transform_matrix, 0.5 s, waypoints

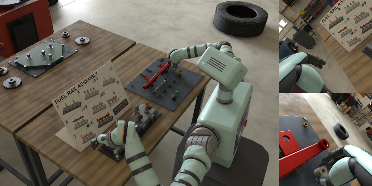R 475 -528 19, -1 0 -100, 17 -99 0, 13, tips 13 26 104, 20 52 105, 5 51 105. L 359 424 273, 0 0 -100, -100 0 0, 81, tips 13 10 103, 18 -89 104, 3 -89 105. Base. Camera -67 970 1170, 35 -67 -66, -87 -49 3
right matrix: 0.985 0.170 -0.005 0.475 0.170 -0.985 -0.004 -0.528 -0.006 0.004 -1.000 0.019; gripper: 0.013; thumb: 0.013 0.026 0.104; index: 0.020 0.052 0.105; middle: 0.005 0.051 0.105
left matrix: -0.001 -1.000 -0.002 0.359 -1.000 0.001 -0.001 0.424 0.001 0.002 -1.000 0.273; gripper: 0.081; thumb: 0.013 0.010 0.103; index: 0.018 -0.089 0.104; middle: 0.003 -0.089 0.105
base: 0.000 0.000 0.000

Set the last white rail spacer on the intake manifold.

right matrix: 0.963 0.271 -0.004 0.474 0.271 -0.963 -0.005 -0.490 -0.005 0.004 -1.000 0.063; gripper: 0.000; thumb: 0.013 0.036 0.101; index: 0.019 0.047 0.104; middle: 0.005 0.046 0.103
left matrix: -0.001 -1.000 -0.002 0.359 -1.000 0.001 -0.002 0.424 0.002 0.002 -1.000 0.273
